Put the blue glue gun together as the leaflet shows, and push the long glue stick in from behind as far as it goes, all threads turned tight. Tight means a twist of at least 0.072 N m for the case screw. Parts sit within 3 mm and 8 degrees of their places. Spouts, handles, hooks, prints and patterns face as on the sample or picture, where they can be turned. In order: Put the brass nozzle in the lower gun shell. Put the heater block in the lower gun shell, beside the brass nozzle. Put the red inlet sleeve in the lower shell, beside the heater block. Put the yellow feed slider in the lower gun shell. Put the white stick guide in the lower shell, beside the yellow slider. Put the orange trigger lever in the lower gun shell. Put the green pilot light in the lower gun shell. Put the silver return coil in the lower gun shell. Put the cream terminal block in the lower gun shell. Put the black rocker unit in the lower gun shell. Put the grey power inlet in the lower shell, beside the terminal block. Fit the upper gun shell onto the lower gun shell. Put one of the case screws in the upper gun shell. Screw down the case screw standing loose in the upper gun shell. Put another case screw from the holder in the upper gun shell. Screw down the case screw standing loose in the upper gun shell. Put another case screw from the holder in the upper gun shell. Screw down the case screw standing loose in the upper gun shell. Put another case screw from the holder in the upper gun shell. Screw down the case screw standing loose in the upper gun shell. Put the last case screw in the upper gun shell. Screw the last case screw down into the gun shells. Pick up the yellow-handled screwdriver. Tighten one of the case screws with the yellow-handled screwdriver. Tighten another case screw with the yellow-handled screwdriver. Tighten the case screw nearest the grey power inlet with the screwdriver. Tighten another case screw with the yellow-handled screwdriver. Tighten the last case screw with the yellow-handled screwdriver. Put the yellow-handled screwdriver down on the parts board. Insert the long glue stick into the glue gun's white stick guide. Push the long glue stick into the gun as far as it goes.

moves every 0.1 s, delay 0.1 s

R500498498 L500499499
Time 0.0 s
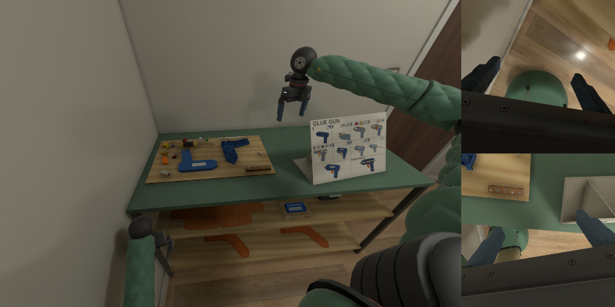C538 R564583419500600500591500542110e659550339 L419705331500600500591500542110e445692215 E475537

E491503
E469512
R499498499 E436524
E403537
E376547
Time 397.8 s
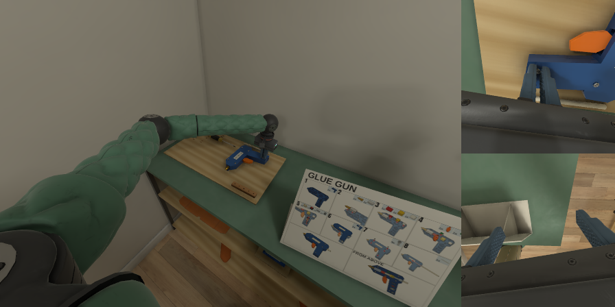C541 R681582317500600500594500466110e692549193 L544660425500600500427500568007e426586381 E520540

L499498500500468500500
L499499499500448500500e507510498
L499499499500444500500
L499498499500443500500
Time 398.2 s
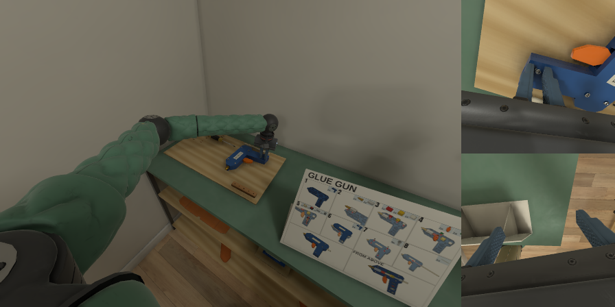C541 R681582317500600500594500466110e692549193 L544660425500600500405500531014e427587381 E520540

L499499499500443500500e507510498
L498499499501444500500
L499498500501443500500
L499499499500443500500e509512498
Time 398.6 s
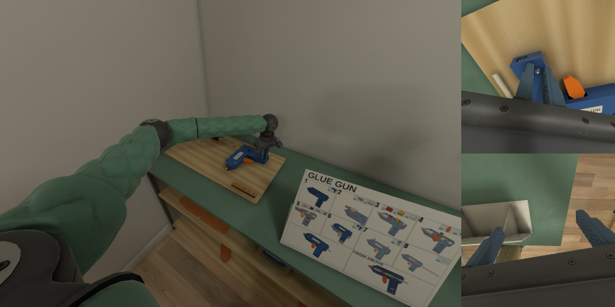C541 R681582317500600500594500466110e692549193 L544660425500600500413500450014e426590380 E520540

L499499499500444500500
L499498499500444500500
L499499499500443500500e508512497
L498499500500445500500
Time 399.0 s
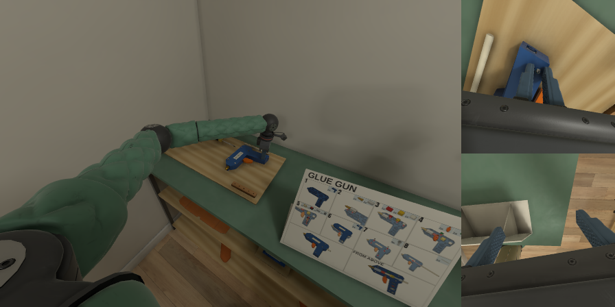C541 R681582317500600500594500466110e692549193 L544660425500600500480500402014e427595378 E520540

L499498500500444500500
L499499499500444500500e508514496
L499499499500443500500
L499498499500443500500e508513496
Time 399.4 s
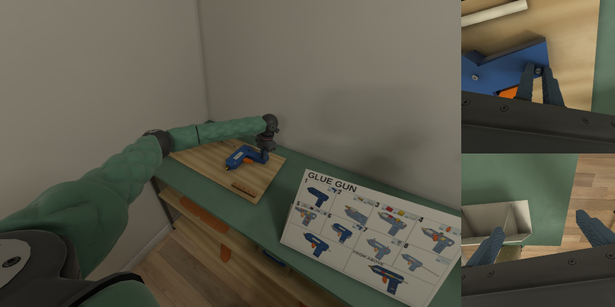C541 R681582317500600500594500466110e692549193 L544660425500600500558500419014e427599377 E520540

L499499499500444500500
L499499499501444500500e509513496
L499499499500443500500
L499498499500444500500
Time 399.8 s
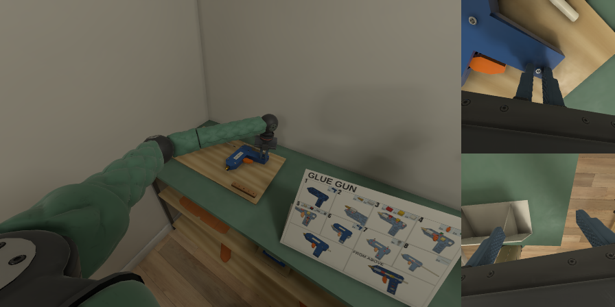C541 R681582317500600500594500466110e692549193 L544660425500600500599500489014e427605375 E520540

L499499499500444500500e510514495
L499499500501444500500
L499498500500443500500
L499499499500444500500e511516494
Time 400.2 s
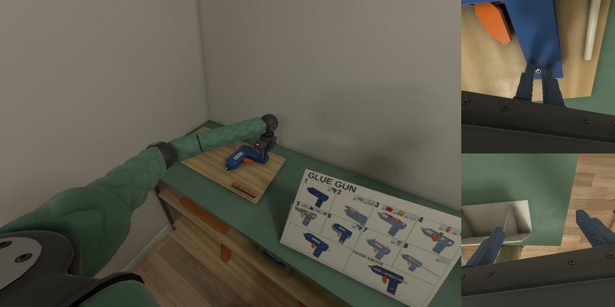C541 R681582317500600500594500466110e692549193 L544660426500600500575500566014e429611373 E520540

L499499499500444500500
L499498499501443500500
L499499499500448500500e512515493
L498499500500467500500
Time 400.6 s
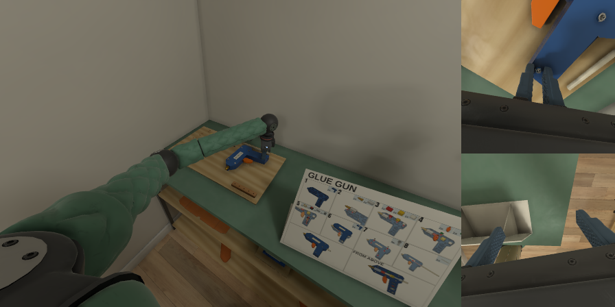C541 R681582317500600500594500466110e692549193 L544660425500600500502500600014e431618369 E520540

L499498500501487500500
hold
L499499499
hold
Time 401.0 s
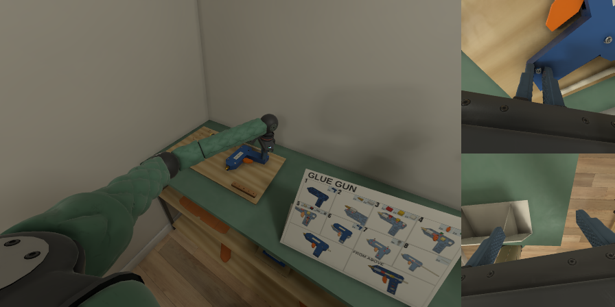C541 R680582317500600500594500466110e692549193 L544660426500600501482499598014e432620368 E520540

hold
L499498499500524500492
L499498499500547500500
L499498500500555500500e501482509
L498498500500556500500
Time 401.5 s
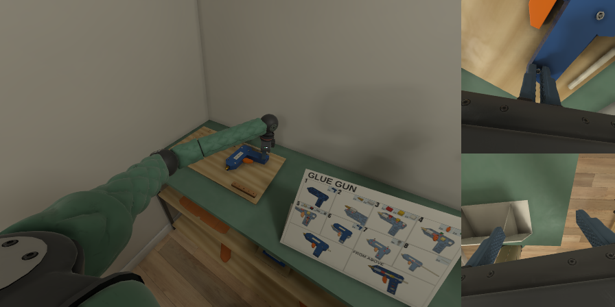C541 R680582317500600500594500466110e692549193 L544660425500600501525499597008e431618370 E520540

L498498500500556500500
L499498499499557500497e503485507
L499498499499557500500
L499498499500557500500
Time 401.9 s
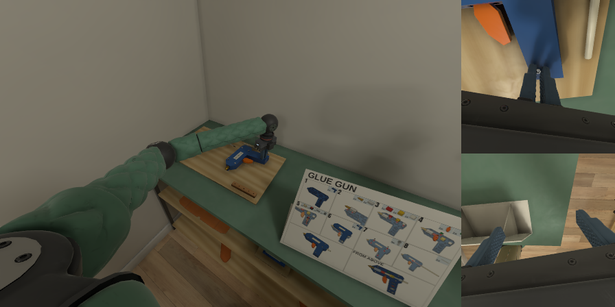C541 R681582317500600500594500466110e692549193 L544660425500600500588500547008e429611373 E520540

L499498499500557500500e504485506
L499498500500557500500
L498498500500557500500
L499499499500557500500e505488505
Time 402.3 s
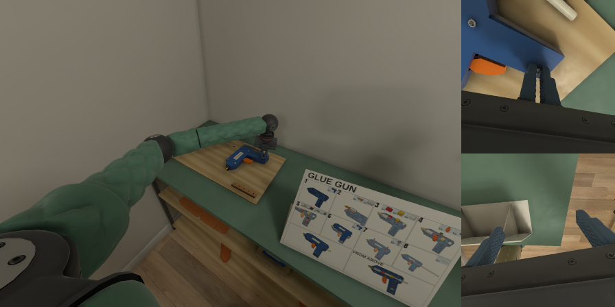C541 R681582317500600500594500466110e692549193 L544660426500600500594500465007e428604375 E520540

L499498499500556500500
L499498499500557500500
L499498499500556500500
L499498499500556500500e508489505
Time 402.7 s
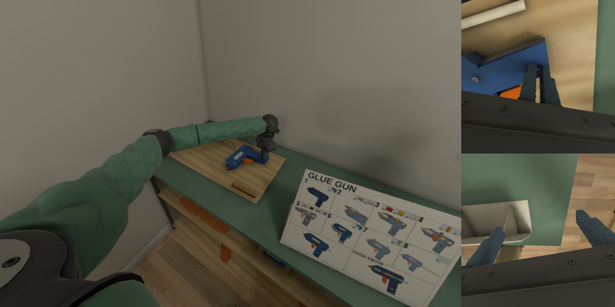C541 R681582317500600500594500466110e692549193 L544660425500600500537500407007e427599377 E520540

L498498500500556500500
L498498500500558500500
L498498500500557500500e508490504
L499499499500556500500
